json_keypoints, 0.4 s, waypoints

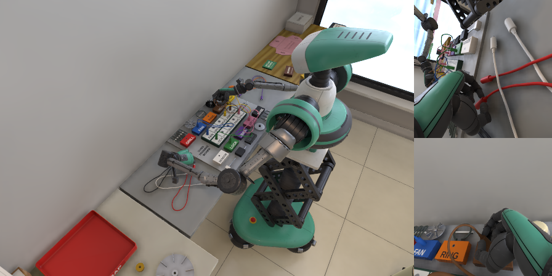R 538 -90 882, 11 78 -61, 99 -13 2, 2, tips 18 35 106, 19 59 107, 6 45 63, -10 43 55, -22 42 51. L 447 341 825, 35 -24 -91, 58 82 0, 3, tips 18 -34 106, 19 -58 108, 6 -45 63, -11 -43 56, -22 -42 51. Base. Camera -98 951 1942, 37 -55 -75, -83 -56 0
{"right": {"points": [524.5, -183.3, 955.5, 527.4, -88.1, 881.7, 549.2, -91.0, 882.0], "thumb": [18.2, 34.8, 106.4], "index": [18.6, 58.8, 107.2], "middle": [6.3, 45.0, 62.7], "ring": [-10.1, 43.0, 55.4], "little": [-22.0, 41.8, 50.5]}, "left": {"points": [405.4, 369.7, 934.0, 453.6, 349.9, 825.3, 440.4, 331.2, 825.3], "thumb": [17.6, -33.7, 106.5], "index": [18.7, -57.9, 107.7], "middle": [6.3, -45.4, 62.8], "ring": [-10.6, -43.1, 55.9], "little": [-21.9, -42.0, 51.1]}, "base": [0.0, 0.0, 0.000]}

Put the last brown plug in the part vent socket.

{"right": {"points": [527.7, -181.3, 947.8, 531.5, -86.3, 874.0, 551.3, -88.9, 874.4], "thumb": [19.0, 39.0, 104.9], "index": [19.3, 54.1, 104.7], "middle": [6.4, 44.2, 63.3], "ring": [-10.6, 42.6, 55.8], "little": [-21.3, 41.0, 51.4]}, "left": {"points": [405.3, 369.6, 934.1, 452.7, 348.7, 825.4, 441.2, 332.4, 825.4], "thumb": [18.1, -38.3, 104.6], "index": [19.1, -53.1, 104.8], "middle": [6.3, -45.5, 62.8], "ring": [-10.8, -43.3, 55.6], "little": [-21.3, -41.5, 51.5]}, "base": [0.1, 0.1, 0.000]}
